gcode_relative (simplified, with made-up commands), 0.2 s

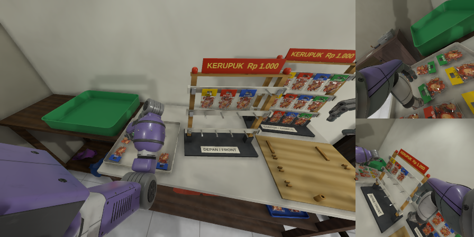R 615 -242 1043, 23 36 -91, 48 77 42, 30, tips 15 24 124, 21 69 125, 3 69 125, -12 70 121. L 436 422 791, 0 -1 -100, 52 -85 1, 55, tips 15 -12 124, 24 -82 125, 7 -82 125, -10 -40 66. Base. Head 29 40. Camera 175 41 1271, 67 37 -64, 49 -87 0

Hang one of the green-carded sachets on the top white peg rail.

T2 G91 G1 X13.5 Y8.5 Z-10.2 A0.3 B-0.1 C0.0 S55.4
